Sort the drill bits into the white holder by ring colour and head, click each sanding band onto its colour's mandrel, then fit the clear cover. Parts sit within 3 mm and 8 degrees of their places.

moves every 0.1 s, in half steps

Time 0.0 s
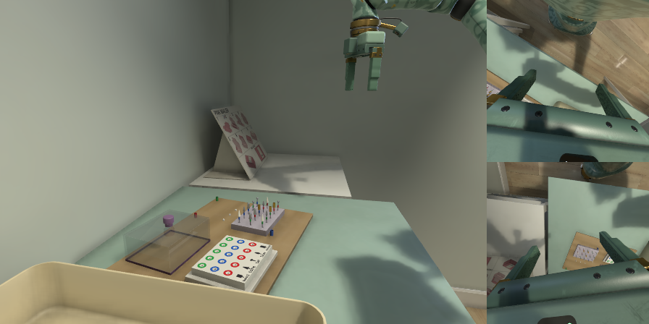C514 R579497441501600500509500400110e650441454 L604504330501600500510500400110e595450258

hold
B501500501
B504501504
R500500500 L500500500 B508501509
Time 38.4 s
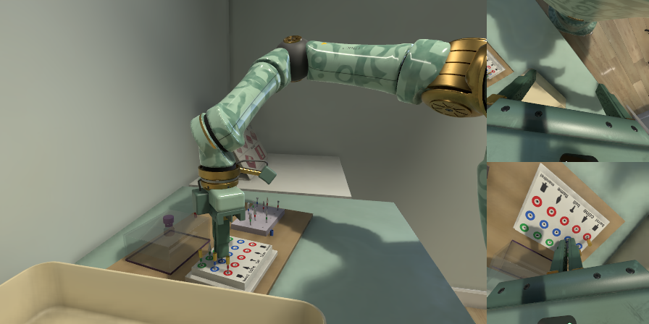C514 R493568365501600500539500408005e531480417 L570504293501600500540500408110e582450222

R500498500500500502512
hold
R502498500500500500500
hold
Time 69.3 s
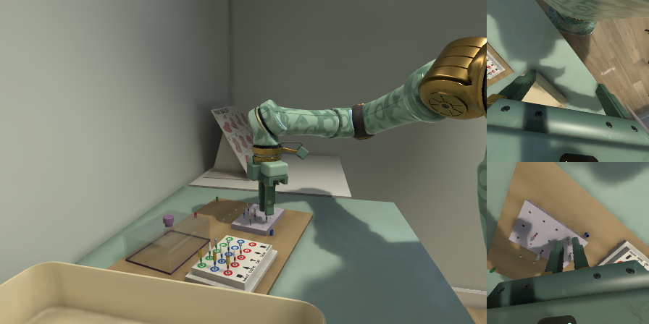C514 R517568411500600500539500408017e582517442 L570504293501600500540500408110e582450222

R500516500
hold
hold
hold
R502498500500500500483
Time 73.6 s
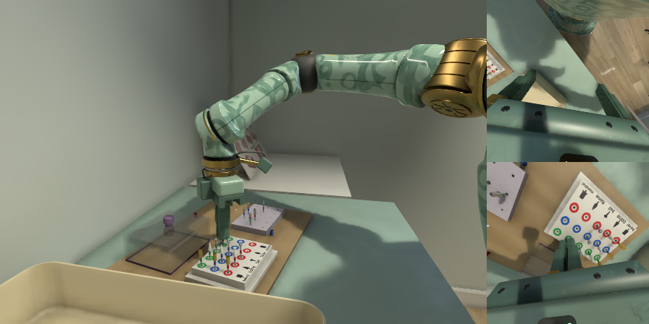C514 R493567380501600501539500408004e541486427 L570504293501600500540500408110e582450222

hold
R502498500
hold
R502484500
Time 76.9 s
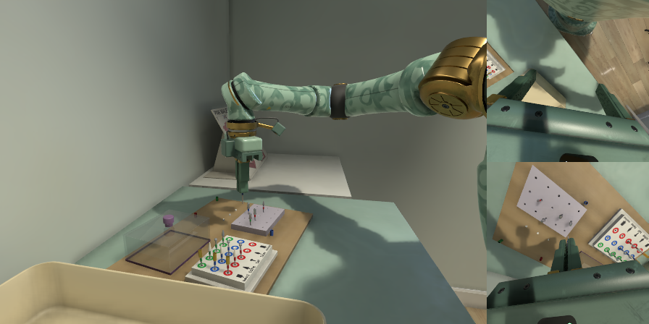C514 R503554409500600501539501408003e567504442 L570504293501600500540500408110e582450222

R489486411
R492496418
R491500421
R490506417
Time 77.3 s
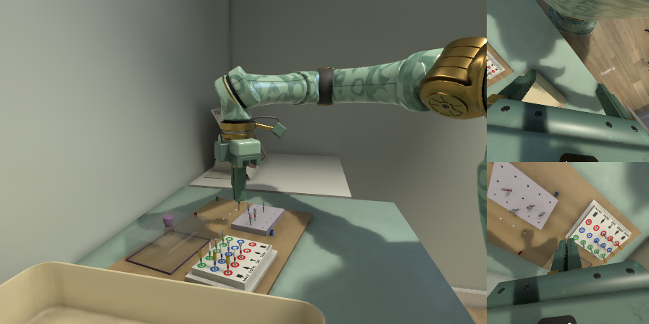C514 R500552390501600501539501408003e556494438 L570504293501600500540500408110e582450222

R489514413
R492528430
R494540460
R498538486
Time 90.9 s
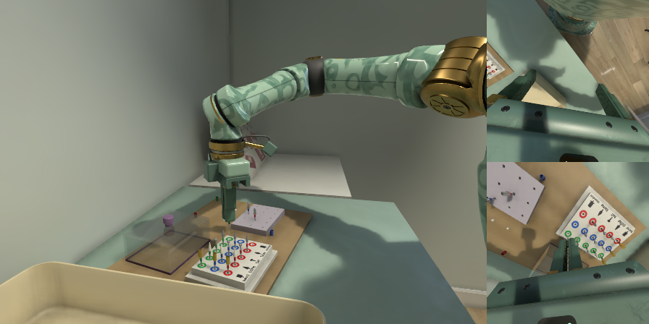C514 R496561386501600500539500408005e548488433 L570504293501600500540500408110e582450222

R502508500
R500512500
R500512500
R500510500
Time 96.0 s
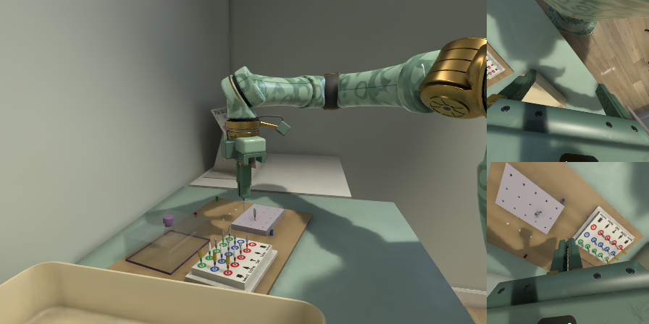C514 R503552394501600501539501408005e559496439 L570504293501600500540500408110e582450222

R491526426
R496540458
R500540484
R499526496
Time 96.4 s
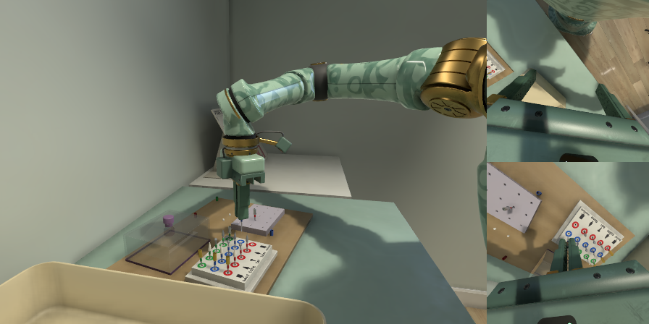C514 R502558383501600501539500408005e551491435 L570504293501600500540500408110e582450222

R500512500
hold
hold
hold
R500502500
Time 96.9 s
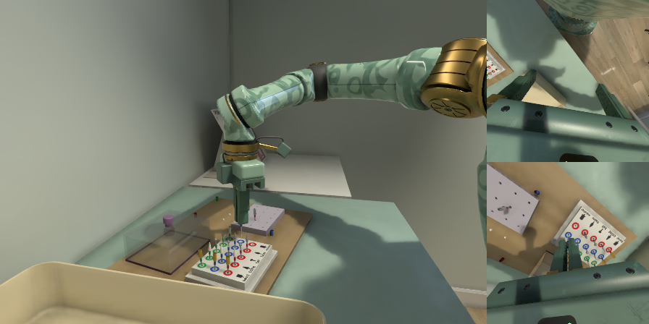C514 R502561383501600500539500408005e550492435 L570504293501600500540500408110e582450222

R500506500
R500508500
R500510500
R500510500
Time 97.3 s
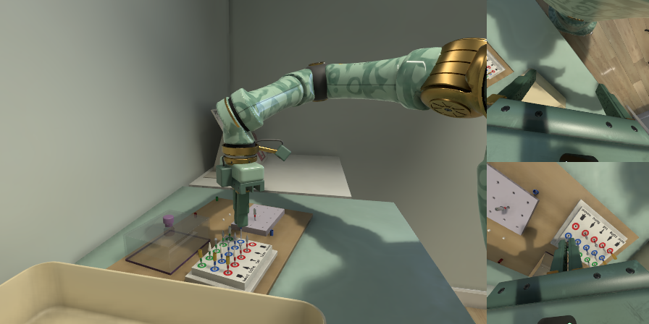C514 R502563383501600500539500408005e550491435 L570504293501600500540500408110e582450222

R500510500
R502510500
R502512500
R502514500
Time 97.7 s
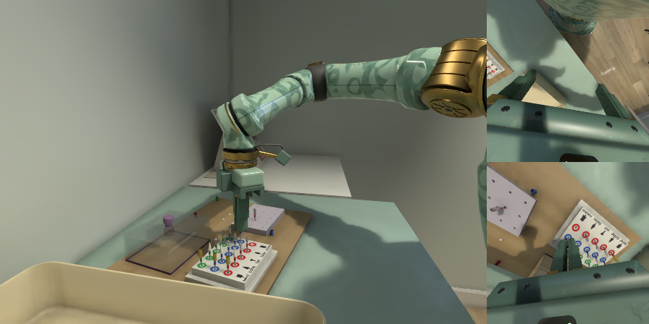C514 R502565383500600500539500408005e550492434 L570504293501600500540500408110e582450222

R500512500
R500508500
hold
hold
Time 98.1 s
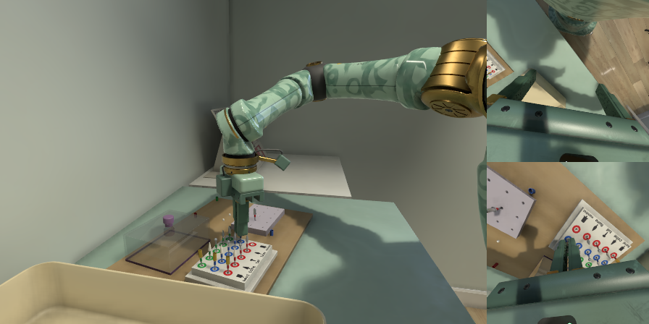C514 R502567383501600500539500408005e549491434 L570504293501600500540500408110e582450222

hold
R502500500500500500512
hold
hold
R500498500
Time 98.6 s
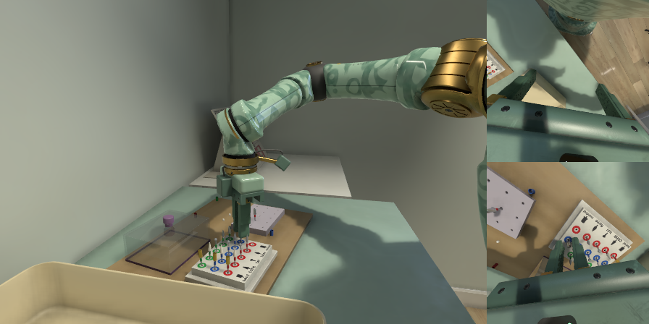C514 R502567383501600500539500408017e549491434 L570504293501600500540500408110e582450222

R500490500
R500470500
R506458511
R514464540
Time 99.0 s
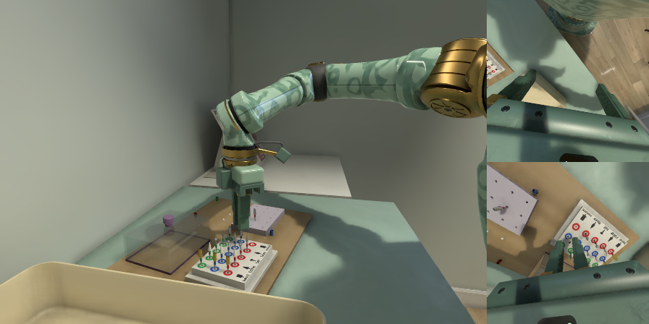C514 R502563383501600500539500408017e551492435 L570504293501600500540500408110e582450222

R520480568
R522494580
R524502579
R523504577
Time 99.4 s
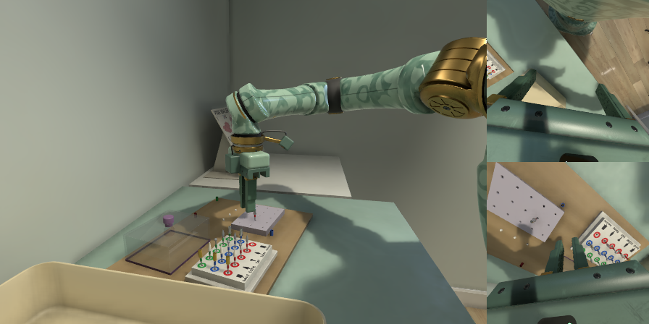C514 R506560399500600500539499408017e565501441 L570504293501600500540500408110e582450222

R523506575
R521514576
R519524562
R511536535
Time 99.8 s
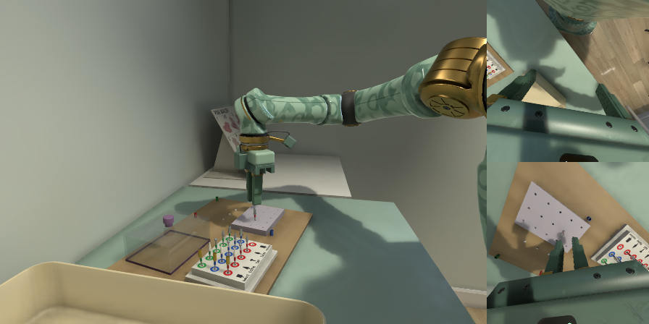C514 R510563413501600500539499408017e576509443 L570504293501600500540500408110e582450222

R503540510
R498532500
R500520500
hold
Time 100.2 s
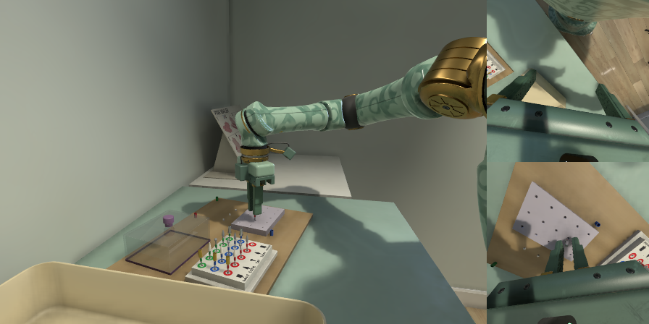C514 R510570415501600500539500408017e577511443 L570504293501600500540500408110e582450222

R502502500
hold
hold
R500500500500500500483
hold
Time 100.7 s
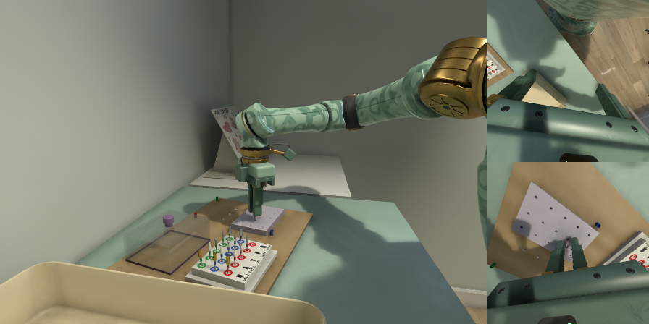C514 R511570415501600500539500408015e577511443 L570504293501600500540500408110e582450222

hold
hold
R500490500
R502472500
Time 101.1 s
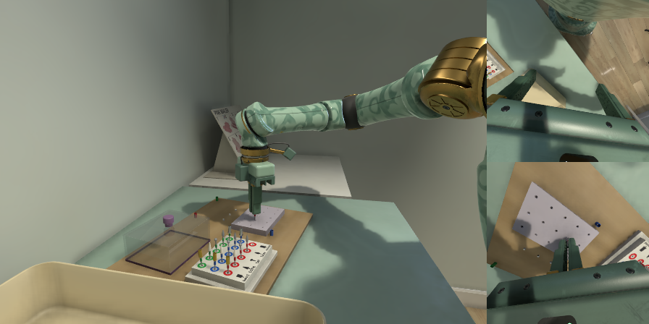C514 R510569415501600500539500408005e577511443 L570504293501600500540500408110e582450222

R501450496
R500432488
R497426466
R495438434
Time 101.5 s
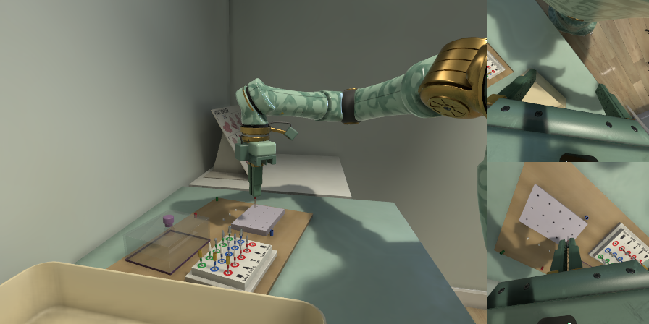C514 R510555410500600500539500408005e575507443 L570504293501600500540500408110e582450222

R493460408500500500500
R491480398
R492498400
R492512406
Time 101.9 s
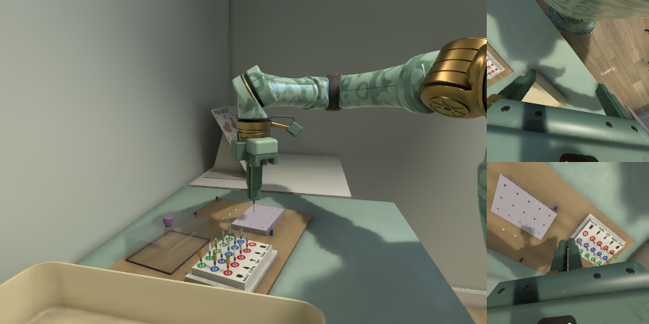C514 R509552389500600501539501408005e562498440 L570504293501600500540500408110e582450222

R493524420
R495536450
R499540478
R501530494
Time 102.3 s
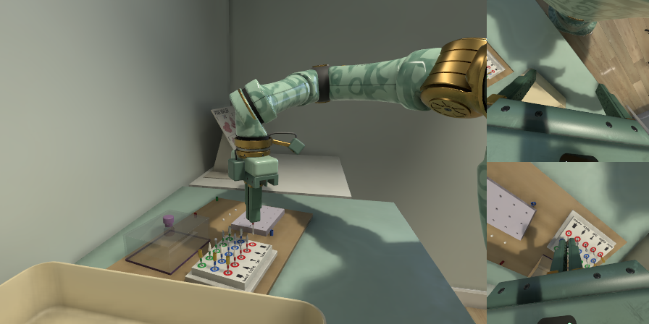C514 R508559380501600501539500408005e552493436 L570504293501600500540500408110e582450222

R500516500
hold
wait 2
R502500500
R502504500
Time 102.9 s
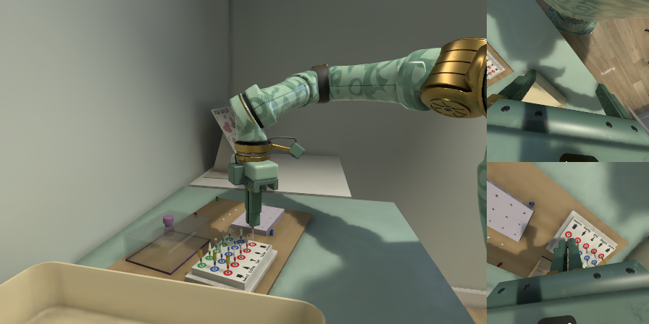C514 R508561380500600500539500408005e552493436 L570504293501600500540500408110e582450222

R502508498
R500510500
R500512500
R500512500
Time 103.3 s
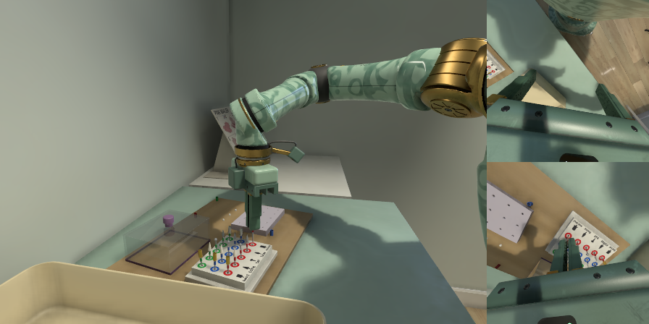C514 R508563380500600500539500408005e552493436 L570504293501600500540500408110e582450222

R500510500
R502510500
R502512500
R502512500
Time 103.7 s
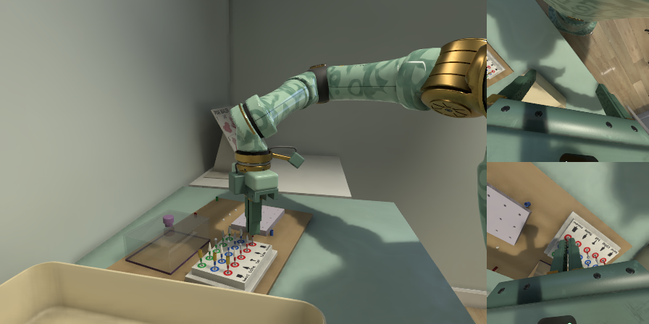C514 R508565380500600500539500408005e551493435 L570504293501600500540500408110e582450222

R500510502
hold
hold
R502500500500500500512
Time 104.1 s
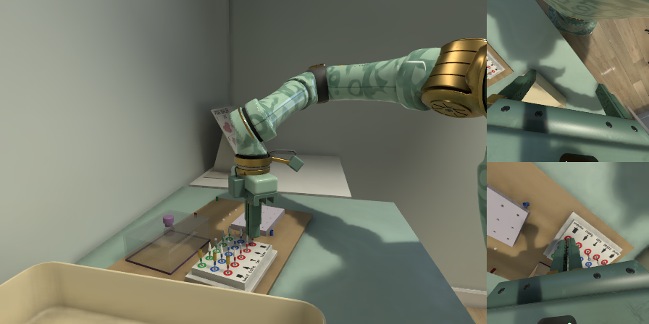C514 R508567380500600500539500408005e551493435 L570504293501600500540500408110e582450222

hold
hold
hold
hold
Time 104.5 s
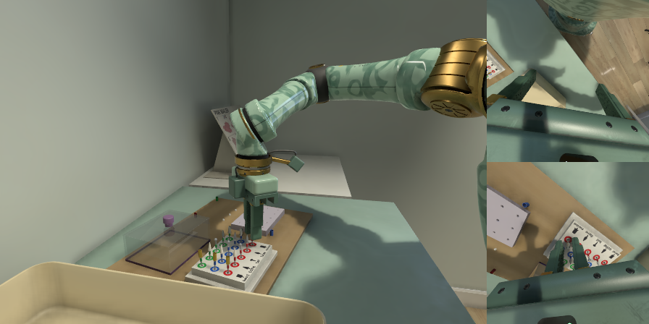C514 R508567380500600500539500408017e551493435 L570504293501600500540500408110e582450222

R500486500
R500464502
R490460518
R470470541
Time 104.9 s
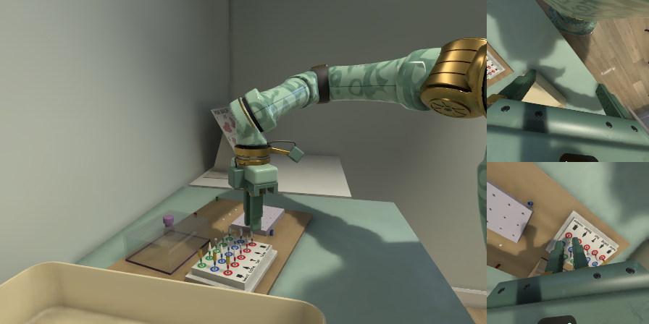C514 R507562381500600500539500408017e553493436 L570504293501600500540500408110e582450222

R453484563
R442494577
R441500581
R441502581
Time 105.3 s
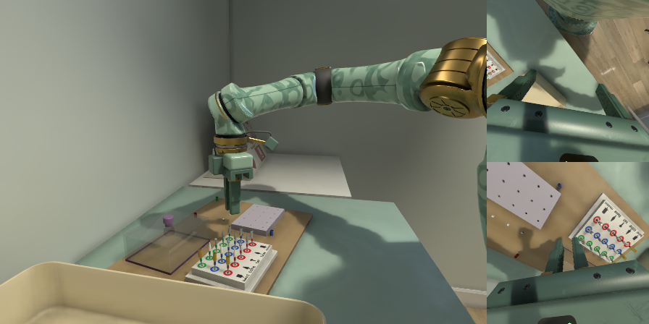C514 R497560394501600499539499408017e554494437 L570504293501600500540500408110e582450222

R439500582
R439500582
R439500582
R439502582
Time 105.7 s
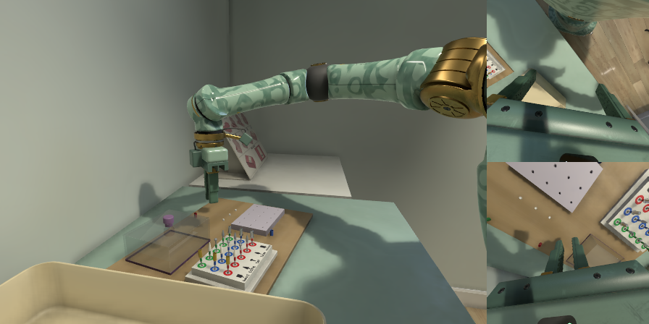C514 R483560412501600499539499408017e550491435 L570504293500600500540500408110e582450222

R442516577
R449538568
R463542550
R479528525e473494478
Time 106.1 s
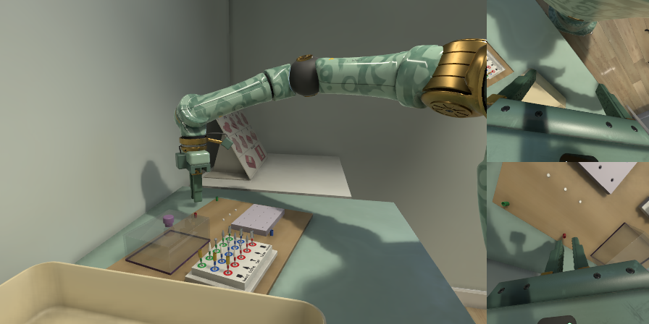C514 R473566426501600499539499408017e541488428 L570504293500600500540500408110e582450222

R493512509e488494490
Re497494496
R500500500502502502500
hold
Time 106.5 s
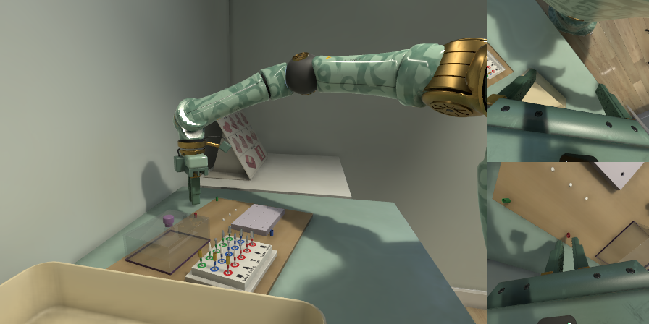C514 R472568427500600500539500408017e540487427 L570504293500600500540500408110e582450222

hold
R502502500
R502518500
R502534500500498500500
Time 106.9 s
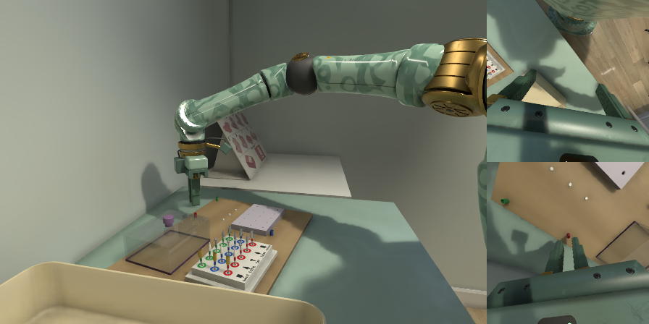C514 R472568427500600500538500408017e539487426 L570504293501600500540500408110e582450222

R502540500e484502486
R502538500
R500526500
R502516500
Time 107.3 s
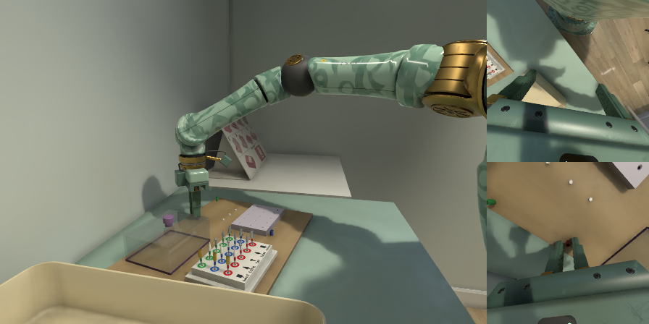C514 R472577427500600500539500408017e536489424 L570504293501600500540500408110e582450222

hold
R500500500
hold
hold
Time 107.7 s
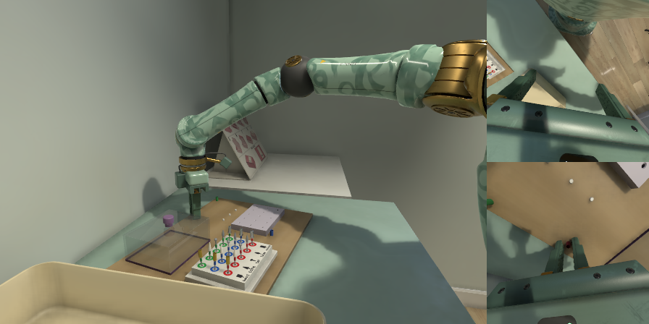C514 R472578427500600500539500408017e536489423 L570504293501600500540500408110e582450222

R502500500500500500483
hold
hold
hold
R500496500
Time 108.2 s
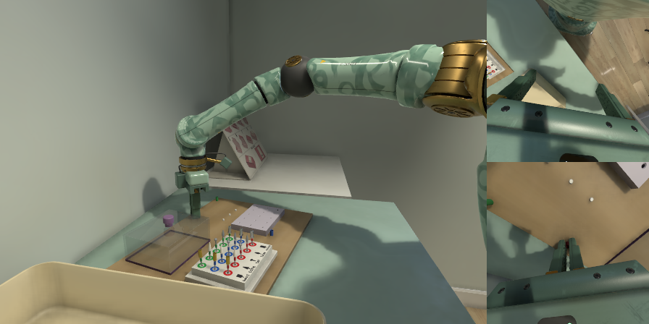C514 R472578427500600500539500408007e536489424 L570504293501600500540500408110e582450222

R502478500
R502454500
R507432493
R515424480
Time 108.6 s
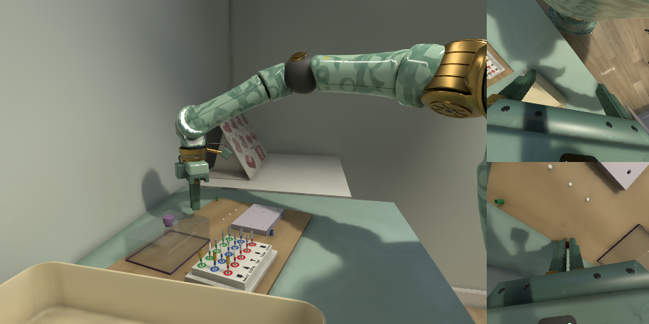C514 R472572427500600500539500408007e539486426 L570504293501600500540500408110e582450222

R534434455
R553450432
R565474418
R566490412
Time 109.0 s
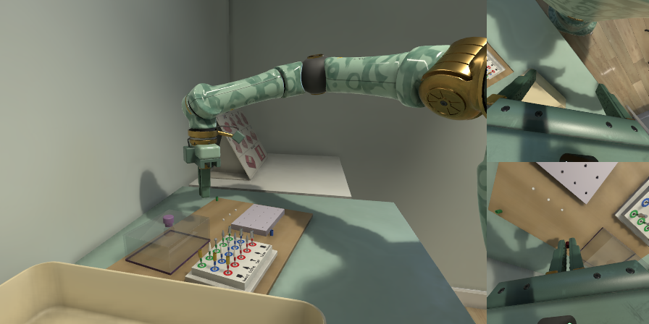C514 R482559415499600501539501408007e550488434 L570504293501600500540500408110e582450222

R568500409
R569500407
R570500409
R568500411
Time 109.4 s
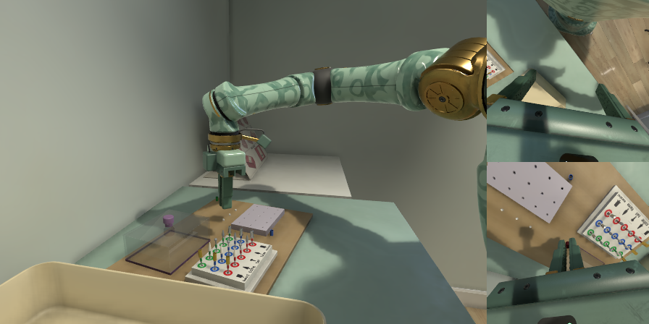C514 R495559396499600501539501408007e554494437 L570504293501600500540500408110e582450222

R560502423
R549502436
R538504452
R525504466
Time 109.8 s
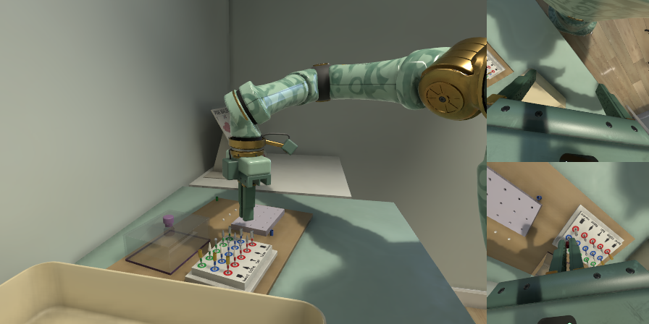C514 R505559383499600501539501408007e552491436 L570504293501600500540500408110e582450222

R516504482
R509502491
R504502497
hold
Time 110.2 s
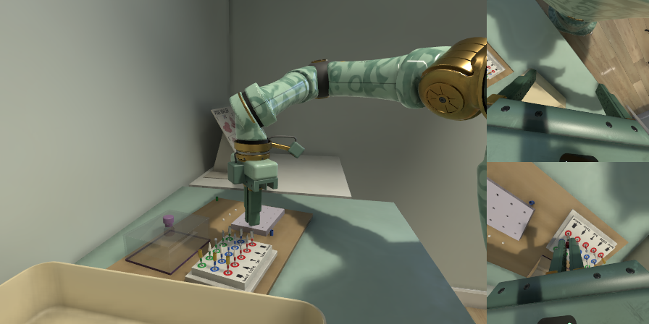C514 R508560380500600501539500408007e551490435 L570504293501600500540500408110e582450222

hold
hold
R500500500
R500506500
R498510500
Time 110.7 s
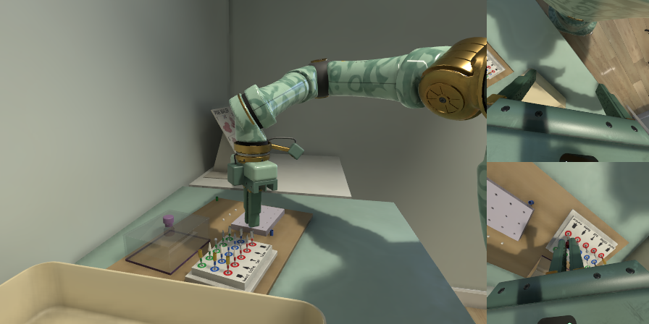C514 R507561380500600500539500408007e551490435 L570504293501600500540500408110e582450222

R500512502
R500510500e502506500
R502510500
R500510500
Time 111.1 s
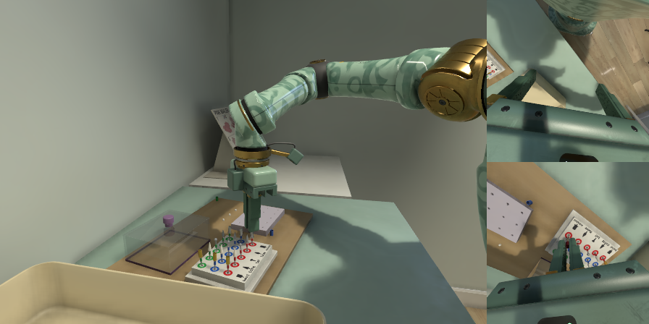C514 R507563380500600500539500408007e551490435 L570504293501600500540500408110e582451222

R502512500
R502512500
R502512500
R502510500
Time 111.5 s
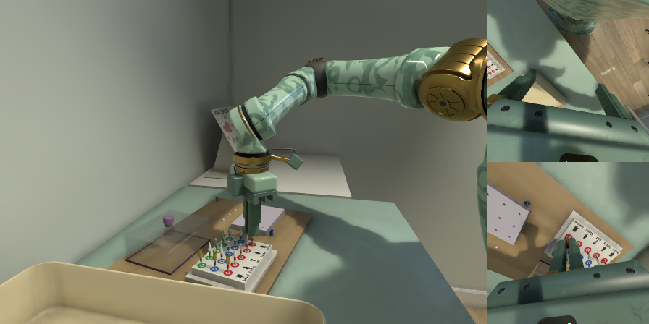C514 R507566380500600501539500408007e550489434 L570504293501600500540500408110e582450222

R502510500
R502510500
R502512500
R502518502
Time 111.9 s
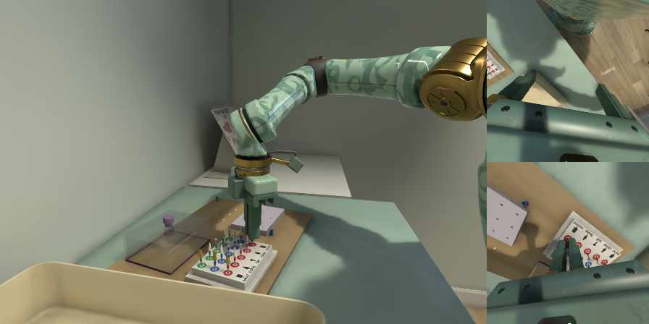C514 R507567380500600500539501408007e549489434 L570504292500600500540500408110e582450222

R500520502
R503520504
hold
R503514504
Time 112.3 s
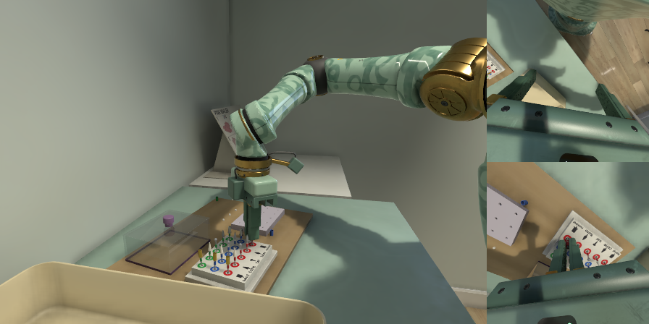C514 R507567380499600500539501408007e549488434 L570504292500600500540500408110e582450222

R503510504
R503504504
hold
hold
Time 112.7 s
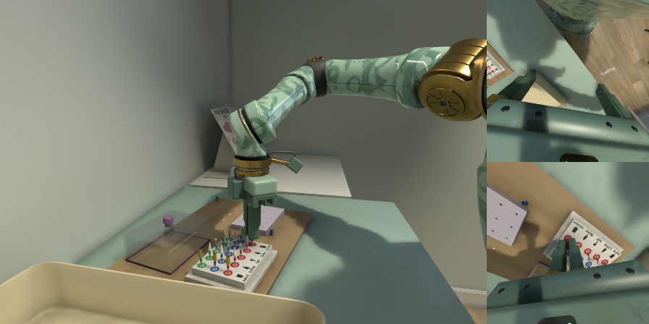C514 R507567380500600500539500408007e549489434 L570504293501600500540500408110e582451222

R500500500
hold
hold
hold
